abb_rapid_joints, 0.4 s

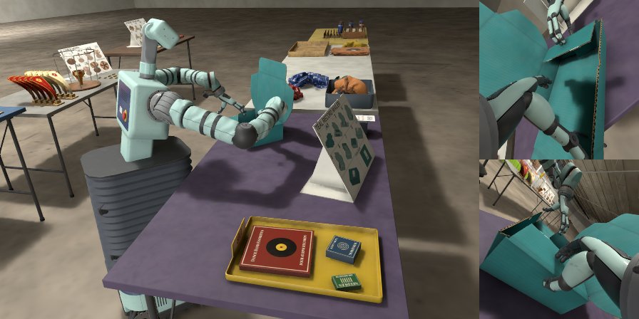R joints 57 66 -40 100 137 -62 -38, 527 -151 87, 5 35 -93, 13 92 36, 44, tips 13 11 104, 18 67 105, 3 68 106. L joints 79 59 -61 125 80 -78 66, 479 69 85, 1 1 -100, -74 67 0, 81, tips 13 31 89, 17 -111 90, 3 -110 91. Torso joints 153. Base. Camera -257 -1576 698, 38 82 -43, 89 -45 -6
T_ROB_R: MoveAbsJ [57.2,65.6,-40.1,99.6,136.6,-62.3,-38.5], vmax, fine, tool0;
T_ROB_R: g_MoveTo 44.2;
T_ROB_R: Set_thumb [13.0,10.9,104.4];
T_ROB_R: Set_index [17.9,67.4,105.3];
T_ROB_R: Set_middle [2.8,68.0,105.6];
T_ROB_L: MoveAbsJ [79.1,59.3,-61.2,125.4,80.5,-77.7,66.0], vmax, fine, tool0;
T_ROB_L: g_MoveTo 80.6;
T_ROB_L: Set_thumb [13.3,31.3,89.2];
T_ROB_L: Set_index [17.4,-110.6,89.7];
T_ROB_L: Set_middle [3.2,-110.2,90.8];
Set_torso [153.1];
Set_base [0.0,0.0,0.0];

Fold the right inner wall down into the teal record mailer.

T_ROB_R: MoveAbsJ [57.1,65.7,-40.2,99.5,136.4,-62.3,-38.4], vmax, fine, tool0;
T_ROB_R: g_MoveTo 41.7;
T_ROB_R: Set_thumb [13.1,10.9,104.4];
T_ROB_R: Set_index [17.8,67.6,105.4];
T_ROB_R: Set_middle [2.9,64.0,105.0];
T_ROB_L: MoveAbsJ [81.7,47.2,-72.8,133.6,72.5,-106.2,118.4], vmax, fine, tool0;
T_ROB_L: Set_thumb [14.0,31.3,89.1];
T_ROB_L: Set_index [17.4,-110.6,89.8];
T_ROB_L: Set_middle [3.2,-110.2,90.7];
Set_base [0.1,0.1,0.0];
